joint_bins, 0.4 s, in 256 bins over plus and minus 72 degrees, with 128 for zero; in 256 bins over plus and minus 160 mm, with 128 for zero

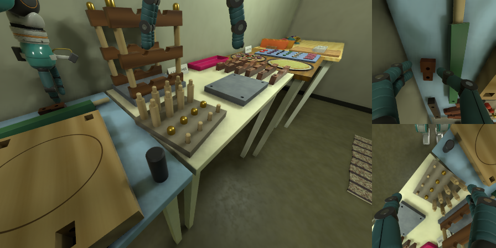R joints 111 39 -85 93 107 -82 -15, 438 -11 221, 0 1 -100, 0 100 1, 126, tips 0 -75 146, 12 74 147, -12 74 147. L joints 71 52 -58 52 -107 93 -131, 557 417 55, -13 16 -98, -80 -60 1, 48, tips 0 14 146, 12 -51 147, -12 -51 147. Torso joints 480. Base. Head 0 40. Camera 193 0 244, 77 0 -64, 0 -100 0

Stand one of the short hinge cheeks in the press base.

128 128 128 128 128 128 128 255 128 128 128 128 128 128 128 128 128 124 127 127 126 128 124 127 97 128 128 128 128 128 128 128 128 128 128 128 128 128 128 128
